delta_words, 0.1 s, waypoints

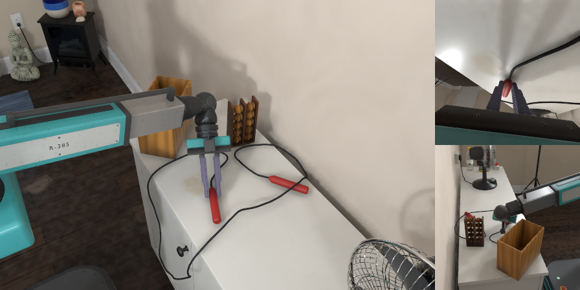R -3 901 736, 10 69 -71, 99 0 14, 23. Camera 921, 1 69 72, 100 -1 0

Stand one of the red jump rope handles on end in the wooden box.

R up 24 tipaway 0 close 14
